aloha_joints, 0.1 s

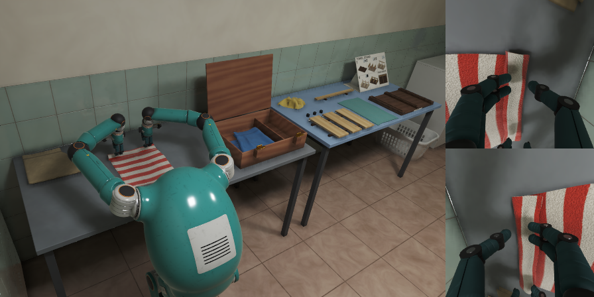R joints 128 49 -80 79 84 -82 -120, 671 -84 62, 34 -1 -94, -94 1 -34, 28, tips 0 -23 146, 12 22 147, -12 22 147. L joints 130 49 -83 79 -94 81 59, 669 85 59, 33 1 -95, 95 0 33, 27, tips 0 23 145, 12 -22 146, -12 -22 146. Torso joints 299. Base. Camera -911 523 1153, 67 -49 -55, -55 -83 8
[2.263, 0.861, -1.441, 1.372, -1.643, 1.411, 1.023, 0.22, 0.000, 0.023, 0.145, 0.012, -0.022, 0.146, -0.012, -0.022, 0.146, 2.242, 0.861, -1.401, 1.378, 1.464, -1.428, -2.098, 0.22, 0.000, -0.023, 0.146, 0.012, 0.022, 0.147, -0.012, 0.022, 0.147, 0.299, 0.000, 0.000, 0.000]

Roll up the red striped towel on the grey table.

[2.259, 0.828, -1.432, 1.286, -1.596, 1.442, 0.963, 0.22, 0.000, 0.023, 0.146, 0.012, -0.022, 0.147, -0.012, -0.022, 0.147, 2.241, 0.828, -1.393, 1.292, 1.507, -1.461, -2.160, 0.22, 0.000, -0.023, 0.146, 0.012, 0.022, 0.147, -0.012, 0.022, 0.146, 0.299, 0.000, 0.000, 0.000]
